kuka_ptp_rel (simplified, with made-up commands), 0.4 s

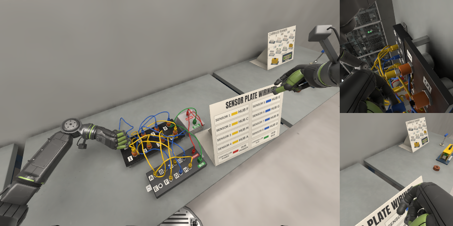R joints 38 60 -2 122 56 -101 75, 466 -358 340, 29 36 -88, 77 -64 -1, 13, tips 18 27 106, 18 67 108, 6 43 75, -10 40 66, -21 39 59. L joints 13 44 -15 93 116 -81 -157, 419 183 101, 55 -73 -41, 80 60 0, 1, tips 17 -35 106, 19 -57 108, 7 -45 63, -10 -43 56, -22 -42 51. Torso joints 451. Base. Head 0 48. Camera 100 -1 618, 67 0 -74, 0 -100 0

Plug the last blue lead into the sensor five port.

R: PTP_REL {A1 0.09, A2 -0.03, A3 -0.10, A4 -0.03, A5 -0.03, A6 -0.02, A7 0.01}
R: GRIP(13.3)
L: PTP_REL {A1 0.02, A2 -0.41, A3 -0.17, A4 -1.17, A5 -0.23, A6 -0.33, A7 -1.00}
L: GRIP(0.0)
L: SET_thumb({thumb_x -0.3, thumb_y -2.0, thumb_z -1.0})
L: SET_index({index_x 0.6, index_y 1.6, index_z -1.1})
L: SET_middle({middle_x 0.0, middle_y 0.0, middle_z -1.1})
